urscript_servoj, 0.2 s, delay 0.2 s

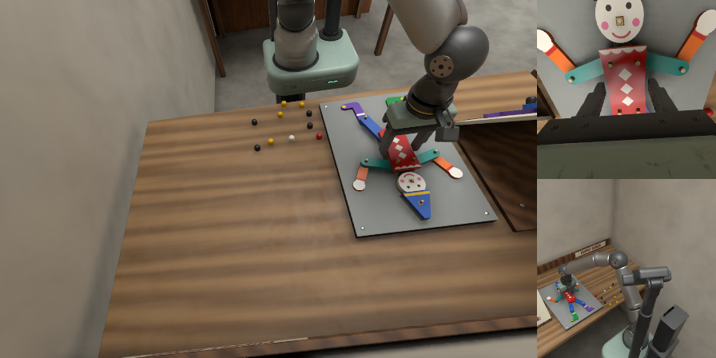R joints 9 32 36 99 -22 56 -144, 532 163 46, 0 0 -100, -1 -100 0, 63. Torso joints 382. Camera 853 -127 517, -51 -3 -86, 10 99 -9
servoj([0.1520, 0.5516, 0.6301, 1.7330, -0.3754, 0.9845, -2.5139])
rq_move(109)
set_torso([0.382])

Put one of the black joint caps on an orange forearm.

servoj([0.1768, 0.5140, 0.6443, 1.7377, -0.3508, 1.0121, -2.5294])
